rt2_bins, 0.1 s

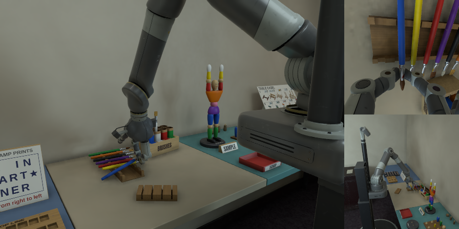R 528 292 56, 27 -11 -96, 96 12 26, 0, tips 0 -12 176, 30 125 157, 0 8 178, -30 123 158. Base. Camera -312 593 403, 87 -45 -20, -46 -89 0

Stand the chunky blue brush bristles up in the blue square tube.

0 128 127 124 128 128 128 255 128 128 128 128 126 129 128 128 128 128 126 129 128 128 128
